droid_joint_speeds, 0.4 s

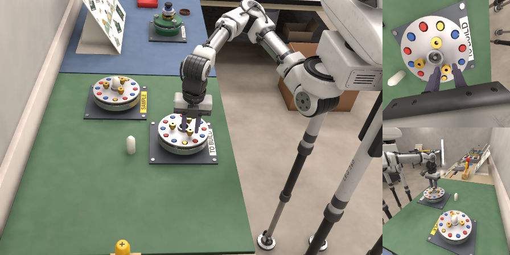R joints 65 108 -83 126 109 -85 156, 617 8 954, 0 0 -100, -100 8 0, 29. Torso joints 600. Base. Camera 743 895 1729, -11 -75 -65, -99 7 8

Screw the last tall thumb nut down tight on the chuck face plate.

[-0.04, -0.25, 0.13, 0.00, -0.13, -0.25, -1.90, 0.74, -0.004, 0.000, 0.000, 0.000]
